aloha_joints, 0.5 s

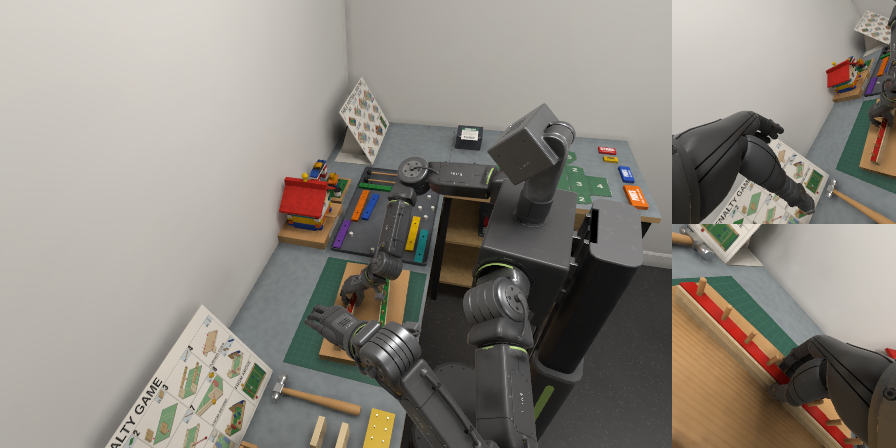R joints 86 5 -118 101 37 -67 102, 460 83 832, 2 -1 -100, 97 26 2, 16, tips 15 27 105, 18 57 106, 3 56 107, -8 34 56, -18 32 50. L joints 128 116 -84 127 110 -75 -6, 331 402 1181, 32 -13 -94, -86 37 -34, 81, tips 13 10 103, 18 -89 104, 3 -90 105, -11 -90 102, -24 -88 86. Torso joints 720. Base. Camera 90 776 1845, 38 -65 -66, -89 -45 -7
[2.242, 2.027, -1.468, 2.222, 1.913, -1.316, -0.103, 1.00, 0.013, 0.010, 0.103, 0.018, -0.089, 0.104, 0.003, -0.090, 0.105, -0.011, -0.090, 0.102, -0.024, -0.088, 0.086, 1.492, 0.096, -2.051, 1.761, 0.650, -1.164, 1.785, 0.20, 0.015, 0.027, 0.105, 0.018, 0.057, 0.106, 0.003, 0.056, 0.107, -0.008, 0.034, 0.056, -0.018, 0.032, 0.050, 0.720, 0.000, 0.000, 0.000]

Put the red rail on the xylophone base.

[2.242, 2.027, -1.468, 2.222, 1.913, -1.315, -0.104, 1.00, 0.013, 0.010, 0.103, 0.018, -0.089, 0.104, 0.003, -0.090, 0.105, -0.011, -0.090, 0.102, -0.024, -0.088, 0.086, 1.491, 0.095, -2.052, 1.759, 0.649, -1.163, 1.786, 0.59, 0.011, 0.007, 0.103, 0.018, 0.067, 0.106, 0.003, 0.067, 0.107, -0.009, 0.034, 0.056, -0.018, 0.033, 0.050, 0.720, 0.000, 0.000, 0.000]
